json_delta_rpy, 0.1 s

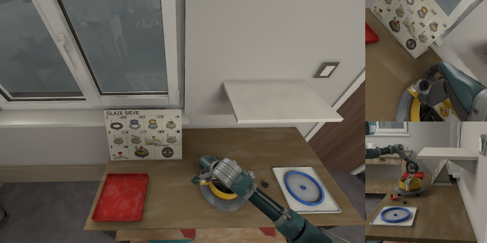R 463 -121 152, 0 0 -100, 97 24 0, 46, tips 15 16 125, 23 77 125, 6 77 125, -10 40 66, -22 39 59. Base. Camera 134 -8 821, 70 -3 -71, -4 -100 0

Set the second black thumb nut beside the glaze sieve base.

{"arm": {"rotation": {"roll": 0.0, "pitch": 0.0, "yaw": 0.5}, "grip": 0.40, "thumb": {"thumb_x": 0.0, "thumb_y": 2.0, "thumb_z": 0.0}, "index": {"index_x": 0.0, "index_y": -3.0, "index_z": 0.0}, "middle": {"middle_x": 0.0, "middle_y": -2.0, "middle_z": 0.0}}}
